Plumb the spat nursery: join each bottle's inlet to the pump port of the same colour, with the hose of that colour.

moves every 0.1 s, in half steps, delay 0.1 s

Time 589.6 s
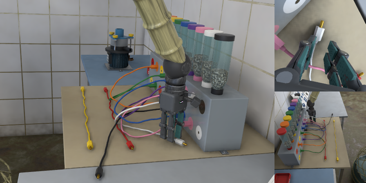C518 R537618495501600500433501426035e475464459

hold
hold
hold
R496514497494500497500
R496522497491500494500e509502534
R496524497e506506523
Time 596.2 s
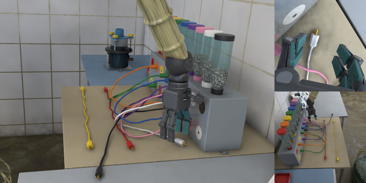C518 R539616492504600496433500426070e474461458

R481500517e500490512
hold
hold
R498500500
hold
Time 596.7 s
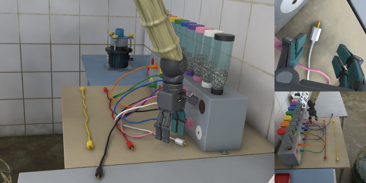C518 R536617494504600496433500426070e475461461

hold
R503498509502500502460
R508498513503502505460
R510498516505502505461
R508500515505502505500
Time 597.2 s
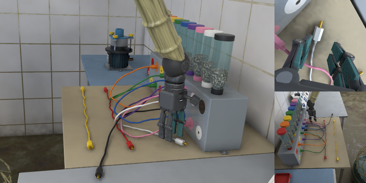C518 R537617496502600498432500426033e475462460

R504500511
R501500504
R502502502
R502504502
R502506502
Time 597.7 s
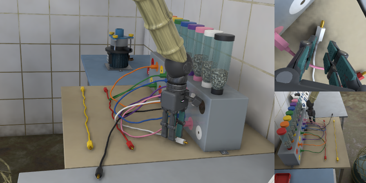C518 R538618498500600500432501427028e475465459

R500506502
R494504497
R489504490
R486504488
R484504485498500502507
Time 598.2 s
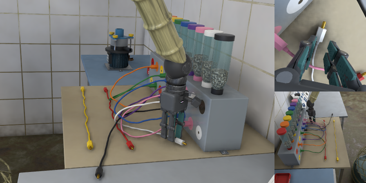C518 R537618497501600501432501427028e475465458

hold
hold
hold
hold
hold
